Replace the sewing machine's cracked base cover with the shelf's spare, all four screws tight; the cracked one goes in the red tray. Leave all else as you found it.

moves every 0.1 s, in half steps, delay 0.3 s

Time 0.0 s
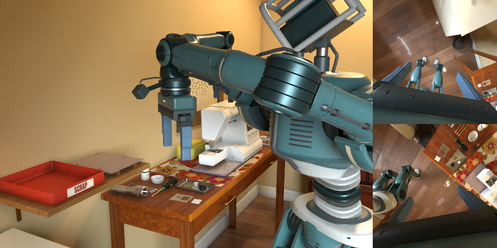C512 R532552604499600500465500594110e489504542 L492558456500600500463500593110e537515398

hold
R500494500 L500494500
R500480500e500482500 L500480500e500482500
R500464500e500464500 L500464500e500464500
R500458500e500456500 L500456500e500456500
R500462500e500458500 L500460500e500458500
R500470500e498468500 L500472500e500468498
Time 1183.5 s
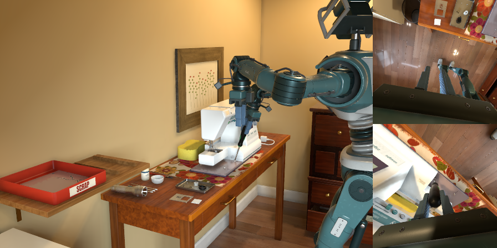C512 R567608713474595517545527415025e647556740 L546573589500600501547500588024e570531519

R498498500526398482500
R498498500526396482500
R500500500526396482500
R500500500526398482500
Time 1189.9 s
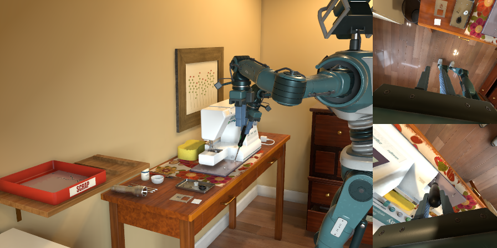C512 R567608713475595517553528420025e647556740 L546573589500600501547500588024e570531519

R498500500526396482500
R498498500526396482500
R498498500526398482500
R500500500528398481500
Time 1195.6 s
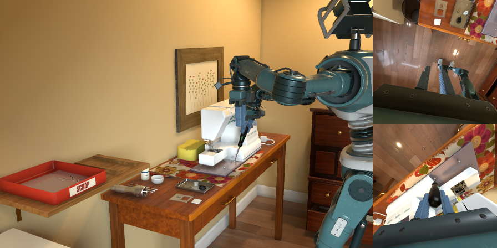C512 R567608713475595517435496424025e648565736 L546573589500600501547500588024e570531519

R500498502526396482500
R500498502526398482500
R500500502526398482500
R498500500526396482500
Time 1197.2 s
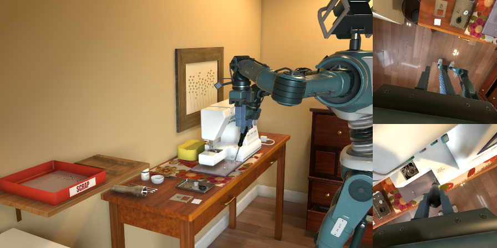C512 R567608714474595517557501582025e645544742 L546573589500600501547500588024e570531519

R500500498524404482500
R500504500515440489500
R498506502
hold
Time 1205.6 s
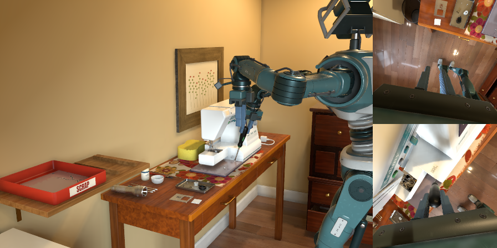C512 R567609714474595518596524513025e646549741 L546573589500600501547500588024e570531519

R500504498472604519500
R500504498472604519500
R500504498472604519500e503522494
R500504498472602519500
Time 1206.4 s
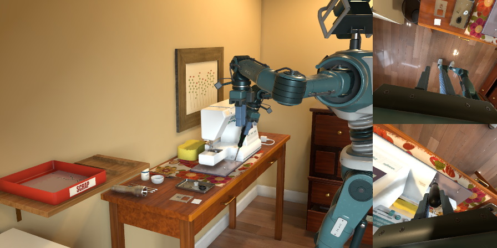C512 R567609713475595518513522403025e647559739 L546573589500600501547500588024e570531519

R500504498472604519500
R500504498472602519500
R498504500472602519500
R498504500471604517500
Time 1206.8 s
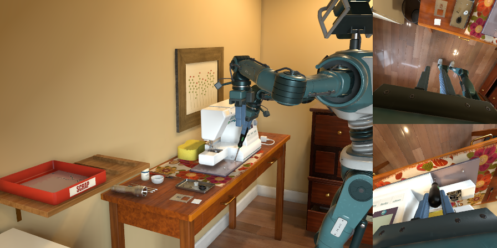C512 R567609713474595518431495428025e648567735 L546573589500600501547500588024e570531519

R498504500471604517500
R500504500472602519500
R500504500472602519500
R498504500473596514500
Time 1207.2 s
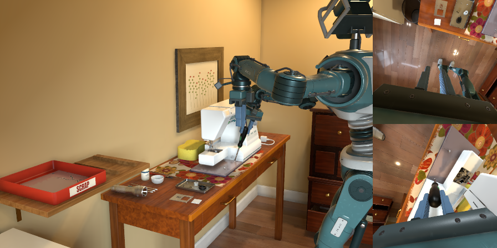C512 R567609713474595518403474499025e649574731 L546573589500600501547500588024e570531519

R498500500483560508500
R500498500494514501500
R502498498509460493500
R502498498521418484500
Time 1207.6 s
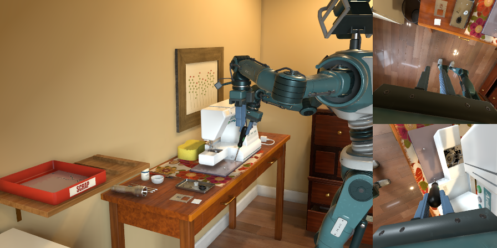C512 R566609713474595518427469560025e648580726 L546573589500600501547500588024e570531519

R502498500524400482500
R502498500524398482500
R502498500526398482500
R502500500526398482500
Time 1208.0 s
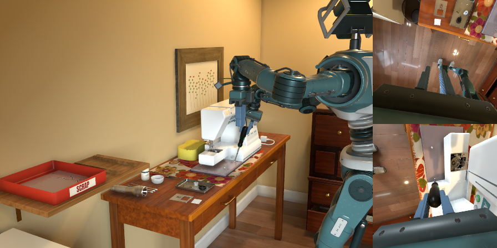C512 R567609713474595517405472514025e648575730 L546573589500600501547500588024e570531519

R502500500526396482500
R502500502526396482500
R500500502527398484500
R500500502527398484500
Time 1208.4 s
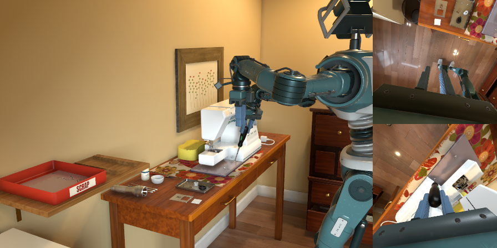C512 R567609713475595517422490439025e648568735 L546573589500600501547500588024e570531519

R500498502526398482500
R498498502526396482500
R498498502526396482500
R500500502526398482500
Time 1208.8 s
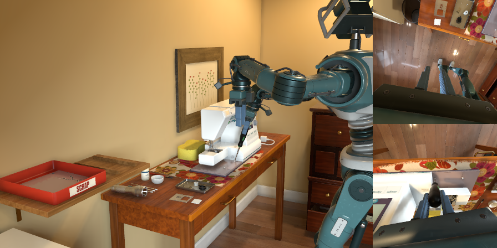C512 R568609713474595517478511403025e648563737 L546573589500600501547500588024e570531519

R500500502526398482500
R500498500526398482500
R498498500526396482500
R498498500526396482500
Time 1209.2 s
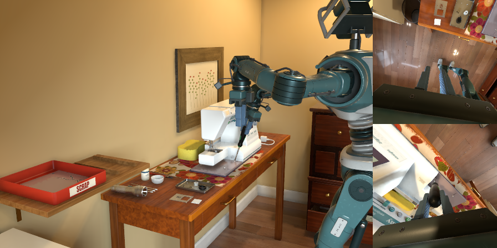C512 R567609714475595517561529426025e647555740 L546573589500600501547500588024e570531519

R498498500526398482500
R500500500526398482500
R498500500526396482500
R498500500526396482500
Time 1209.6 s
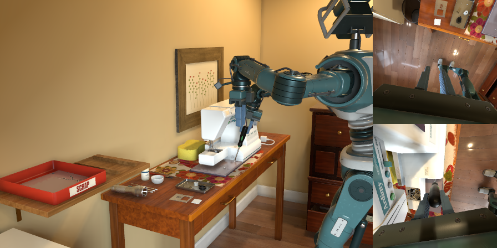C512 R567608714475595517597526497025e646550741 L546573589500600501547500588024e570531519

R500498498526398482500
R500498498526398482500
R500500498526396482500
R498500500528396481500
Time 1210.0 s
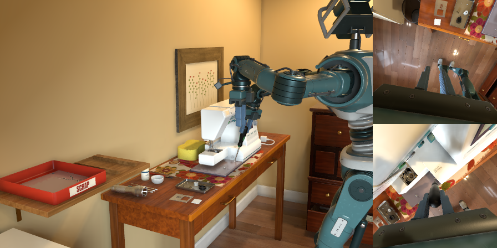C512 R567608714475595517571507570025e645545741 L546573589500600501547500588024e570531519

R500500498526398482500
R500500498524406482500
R500504500515440489500
R498506502506478495500
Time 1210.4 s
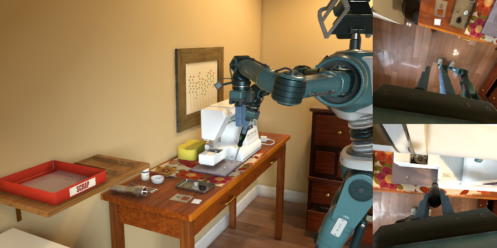C512 R567609713475595517502483599025e643541741 L546573589500600501547500588024e570531519

hold
R500504500
hold
hold
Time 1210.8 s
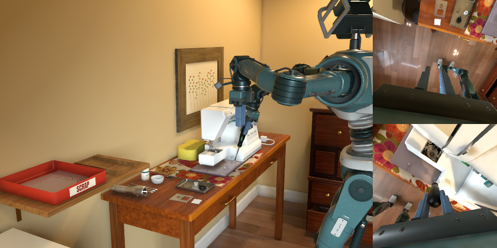C512 R566609713475595517474477594025e643539741 L546573589500600501547500588024e570531519

R502504500489544507500
R502504500477586516500
R502504502474602518500
R500504502472604519500
R502504502472604519500
R502504502472604519500e508518501
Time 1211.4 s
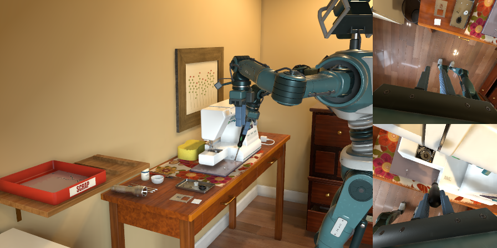C512 R567609713474595518515486598025e644542741 L546573589500600501547500588024e570531519

R502504502472604519500
R502504500472604519500
R502504500471604517500
R502504500469604517500
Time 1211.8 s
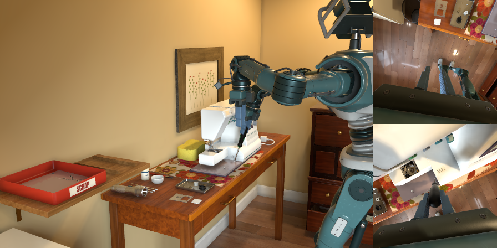C512 R567609714474595518574508567025e645546741 L546573589500600501547500588024e570531519

R502504500472604519500
R502506498472604519500
R500504498472604519500
R500504498472604519500
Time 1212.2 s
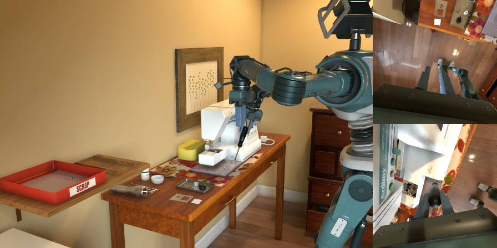C512 R567609714474595518596527493025e646551741 L546573589500600501547500588024e570531519

R500504498472604519500
R500504498472602519500
R500504498472602519500
R500504498472604519500
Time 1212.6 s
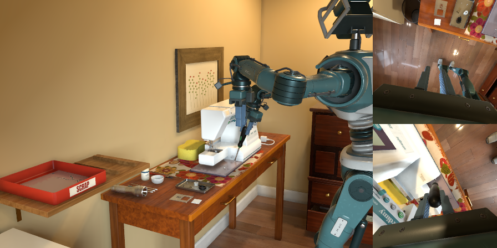C512 R567609713475595518549529418025e647558739 L546573589500600501547500588024e570531519

R500504498472604519500
R500504498472602519500
R500504498472602519500
R498504498471602517500e501526486
